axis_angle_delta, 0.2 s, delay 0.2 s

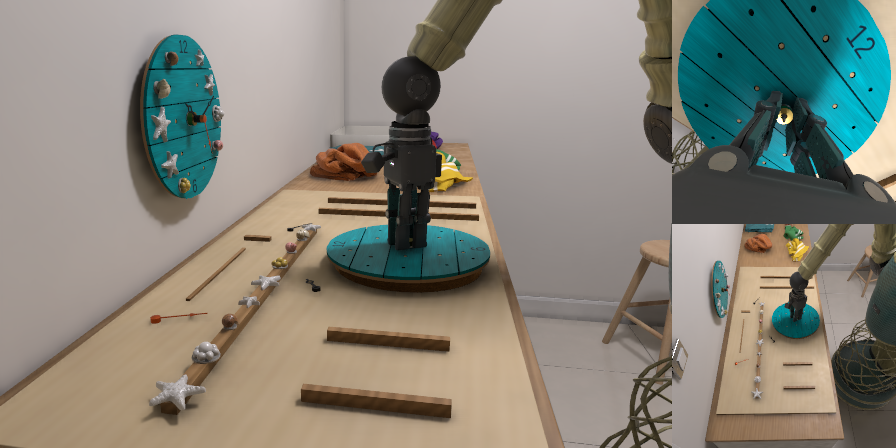R 611 -98 60, 0 1 -100, 24 -97 -1, 17. Base. Camera 775 709 317, -6 -96 -28, -100 6 -1

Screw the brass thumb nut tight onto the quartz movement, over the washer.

position: 0.0 0.0 0.0; rotation: -0.21 0.01 0.98 0.5; gripper: 2.8
base: 0.0 0.0 0.0
